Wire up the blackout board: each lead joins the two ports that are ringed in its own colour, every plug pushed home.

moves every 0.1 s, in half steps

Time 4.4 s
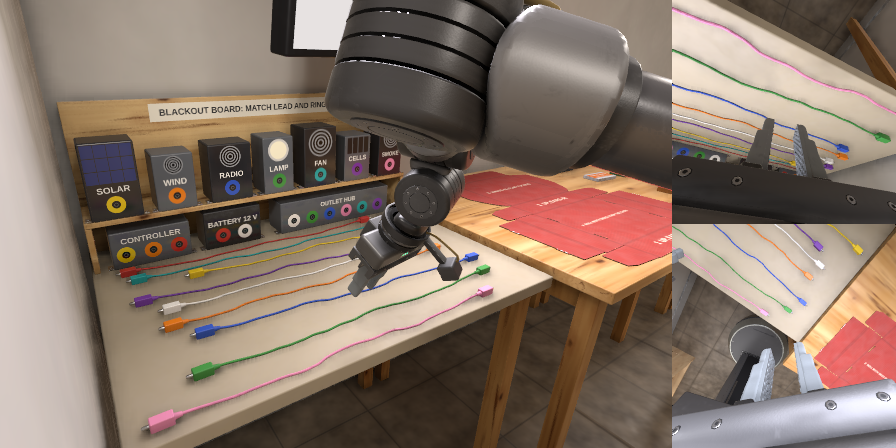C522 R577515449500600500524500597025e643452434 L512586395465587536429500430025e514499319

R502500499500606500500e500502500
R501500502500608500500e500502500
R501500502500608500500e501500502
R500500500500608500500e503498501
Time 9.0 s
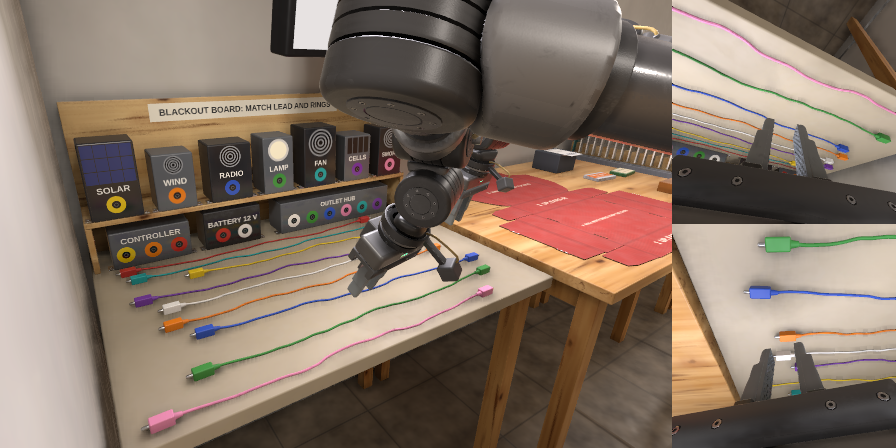C522 R569587472482597518429500430025e635495475 L512586395465587536429500430025e513497321

Re494490502 Le495490506
Re493490500 L502500499e495488506
Re493488500 Le496488505
R502502499e493490500 Le496490505
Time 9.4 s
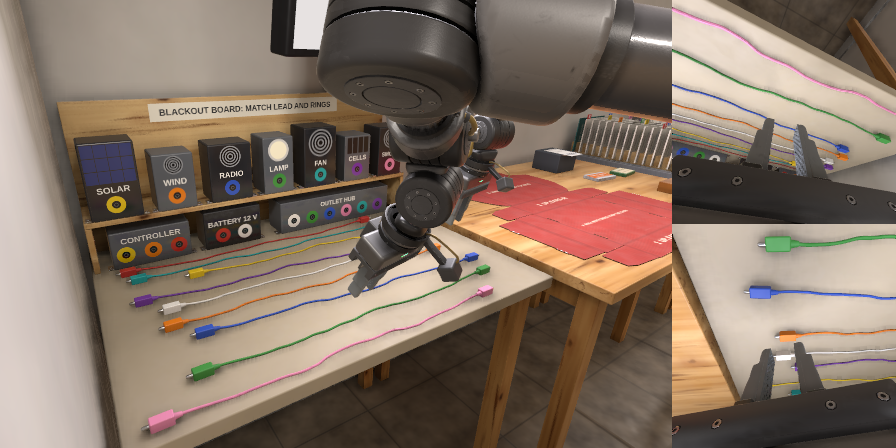C522 R569587472482597518429500430025e634493475 L512586395465587536429500430025e512494322

Re493490500 Le496490505
Re493490500 Le496490505
Re493488500 Le496488505
Re493486497 Le497486507
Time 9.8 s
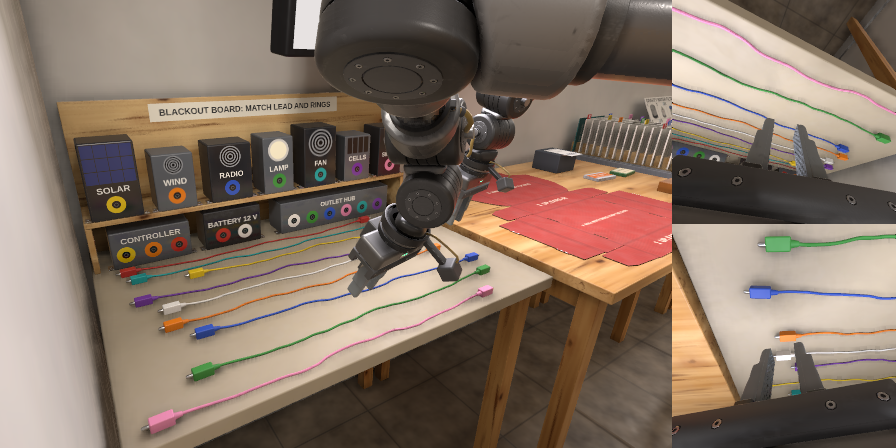C522 R569587472482597518429500430025e632490475 L512586395465587536429500430025e511492323

Re493490497 Le499488506
R500500500e494492499 Le499492503
Re493490497 Le499490503
Re494488495 Le499486503
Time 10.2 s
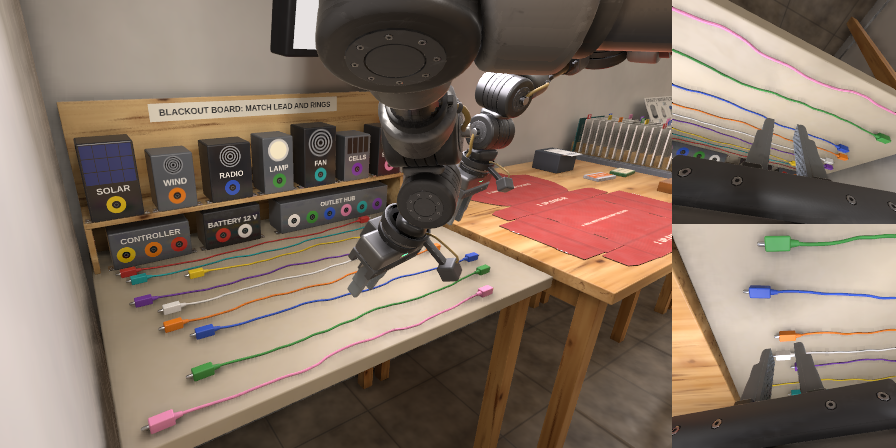C522 R568587472482597518429500430025e631488475 L512586395465587536429500430025e511490324

Re494490495 Le499486506
R500500500500500500500e494490495 Le501488504
Re495490493 Le501488504
Re495488493 Le501486504
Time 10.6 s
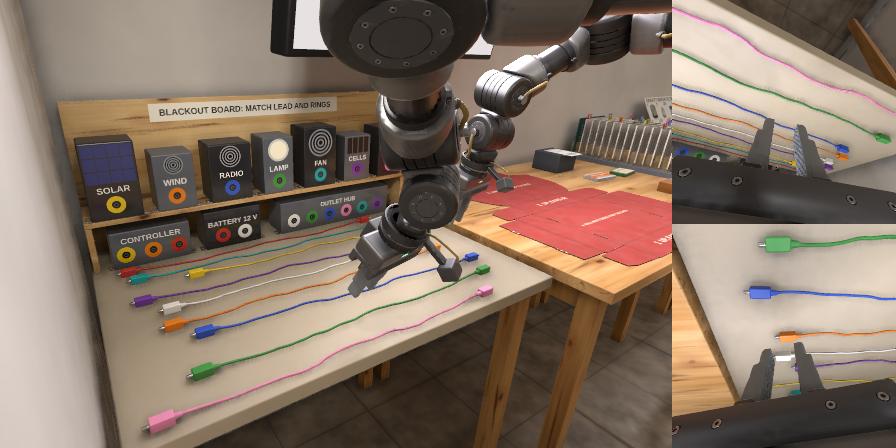C522 R568587472482597518429500430025e630486474 L512586395465587536429500430025e511487325

Re495488493 Le502488503
Re495490493 Le503488505
Re497490492 Le503488505
Re496490491 Le505486507
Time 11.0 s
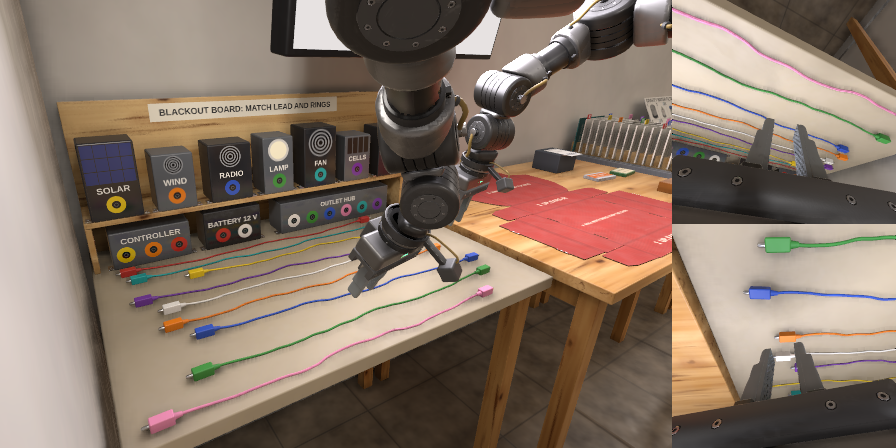C522 R568587472482597518429500430025e629483472 L512586395465587536429500430025e512484327

R501498502e496488491 Le506484508
Re496488488 Le506484508
Re496490488 Le506484508
Re495490486 Le506486508
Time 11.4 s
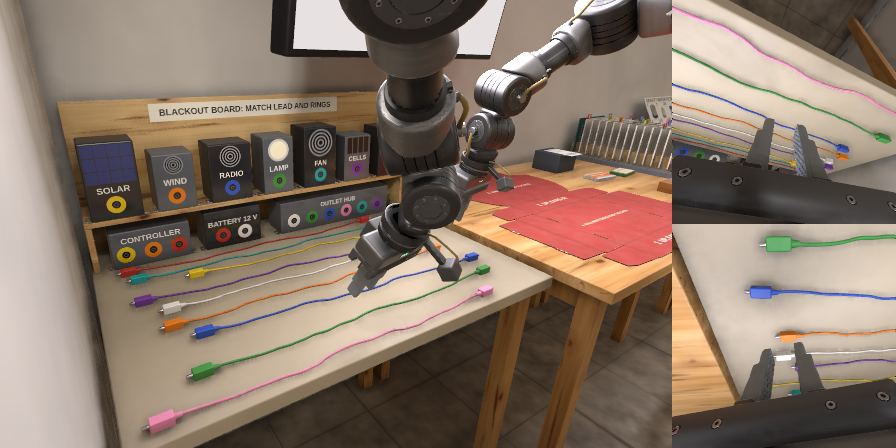C522 R569587473482597518429500430025e628481470 L512586395465587536429500430025e513481328

Re497492485 Le506488508
R500498500e497492485 Le507486507
Re498492487 L500498500e507488507
Re498494487 Le506490508
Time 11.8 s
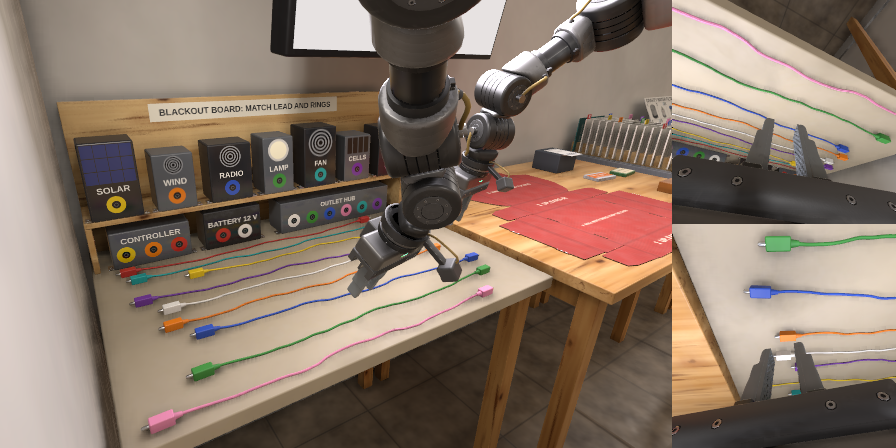C522 R569587473482597518429500430025e628479467 L512586395465587536429500430025e514478330

Re498494490 Le505490507
Re498494490 Le505490507
Re499496491 Le505492504
Re500496493 Le504494502
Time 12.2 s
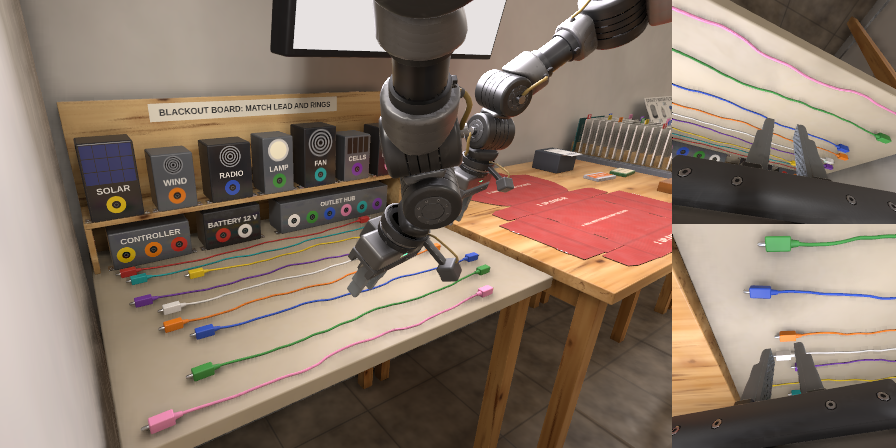C522 R568587473482597518429500430025e627478465 L512586395465587536429500430025e515477332

Re500498493 L502498499e504494502
R500498500
Re499496496 Le502496503
hold
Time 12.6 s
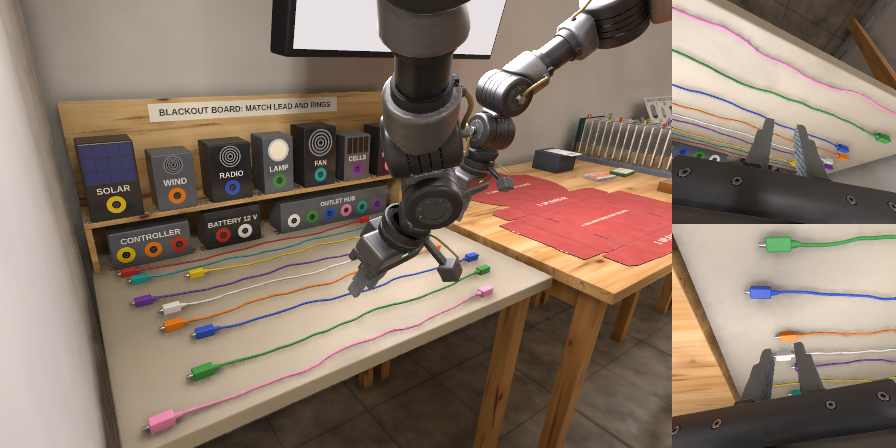C522 R569587472482597518429500430025e627478463 L512586395465587536429500430025e516476332

hold
hold
hold
hold
Le502514482
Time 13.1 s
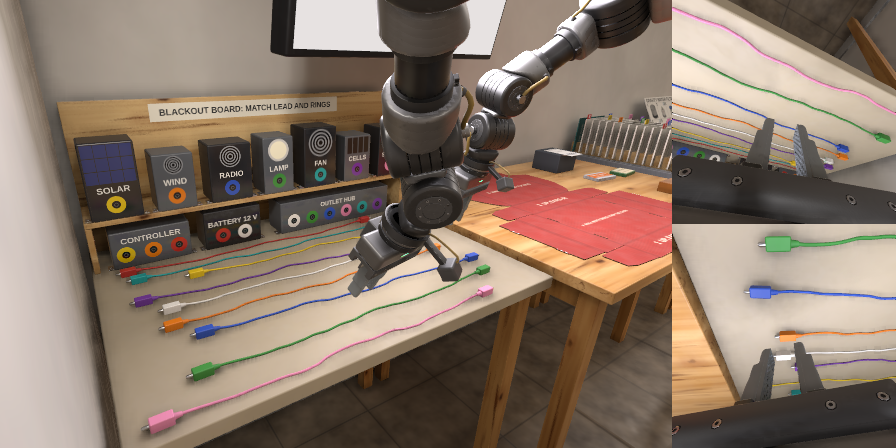C522 R568587472482597518429500430025e627478463 L512586395465587536429500430025e516476332

Le506532459
Le510544444
Le513548445
Le516548450
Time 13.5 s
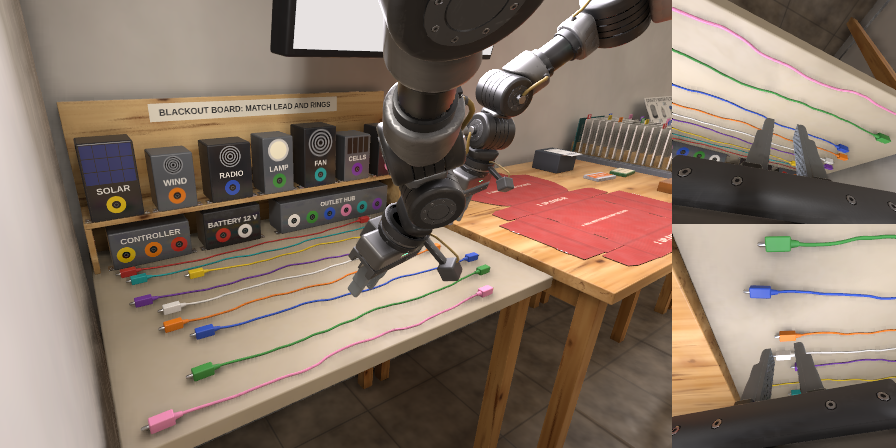C522 R568587472482597518429500430025e627478463 L512586395465587536429500430025e518484323

Le520548455
Le524548457
Le526550460
Le528548463
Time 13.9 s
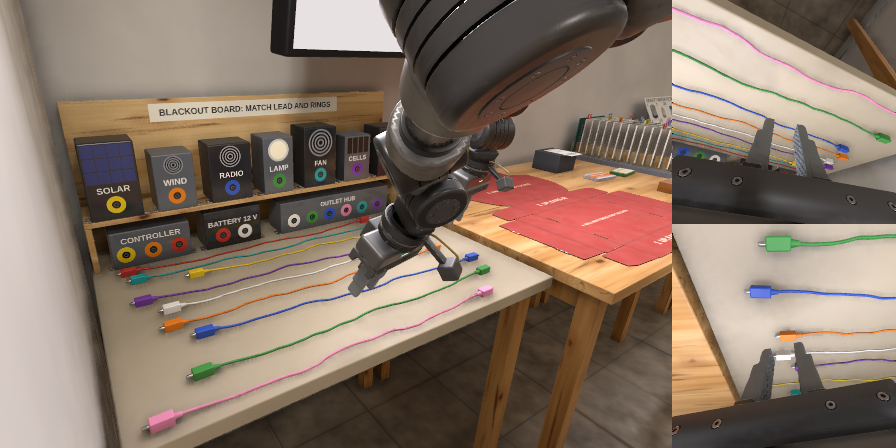C522 R569587473482597518429500430025e627478463 L512586395465587535429500430025e523494314

Le532548468
Le534548472
Le538550474
Le540552477
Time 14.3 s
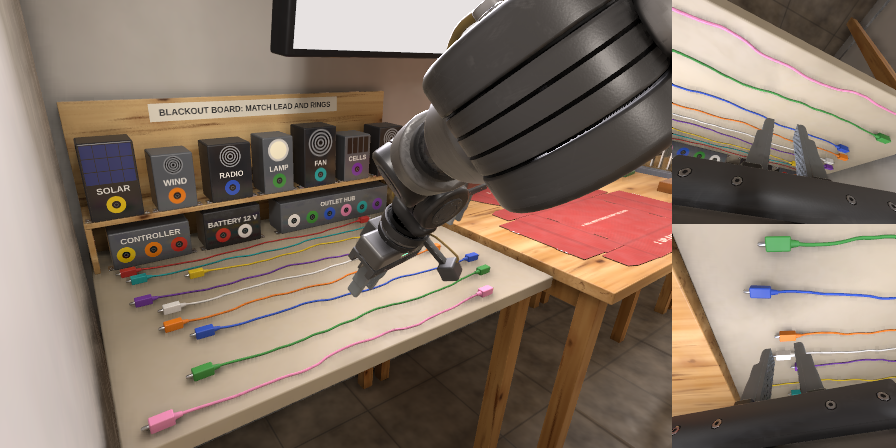C522 R568587473482597518429500430025e627478463 L512586395465587535429500430025e529503308

Le544552479
Le546552483
Le550550487
Le552550491
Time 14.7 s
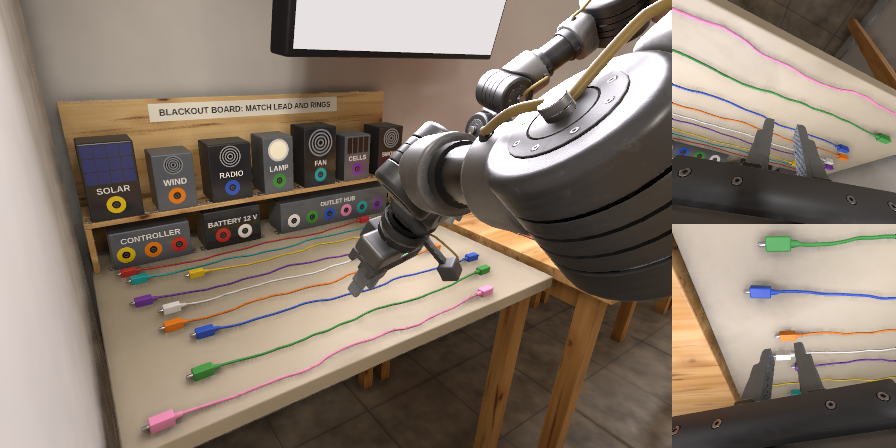C522 R568587473482597518429500430025e627478463 L512586395465587536429500430025e539514304

Le555550496
Le559550501
Le562548506
Le565548509
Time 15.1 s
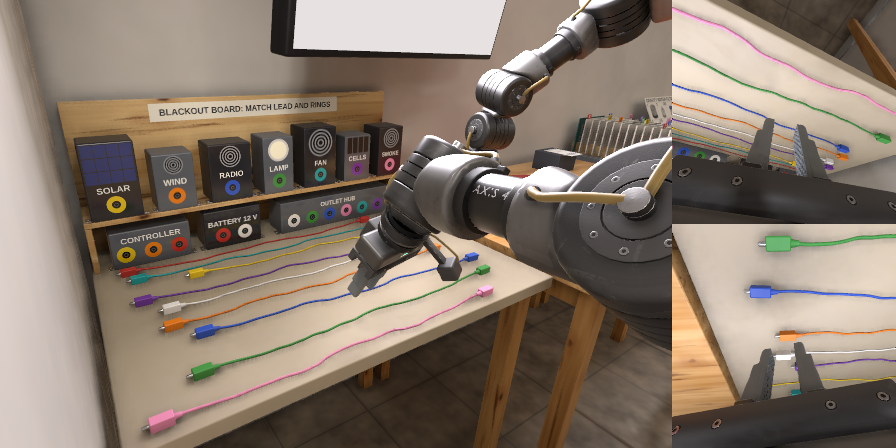C522 R568587473482597518429500430025e627478463 L512586395465587536429500430025e551524304

Le566546515
Le567542519
Le568538524
Le567534527
